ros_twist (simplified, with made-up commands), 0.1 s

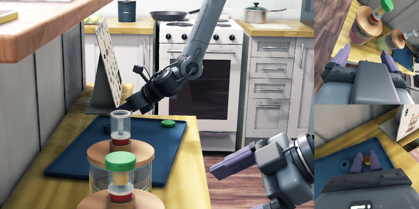R 482 -533 51, 77 -30 -56, -37 -93 -1, 23. L 234 281 183, 79 -22 -57, 5 -91 41, 94. Base. Camera 320 908 516, 3 -96 -29, -100 -3 1

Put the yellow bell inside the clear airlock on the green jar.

right_twist: {linear: {x: -0.012, y: 0.104, z: 0.125}, angular: {x: -0.04, y: 0.00, z: 0.18}}
right_gripper: {position: 0.021}
left_twist: {linear: {x: 0.000, y: 0.000, z: 0.000}, angular: {x: 0.00, y: 0.00, z: 0.00}}
left_gripper: {position: 0.094}
cmd_vel: {linear: {x: 0.000, y: 0.000}, angular: {z: 0.00}}
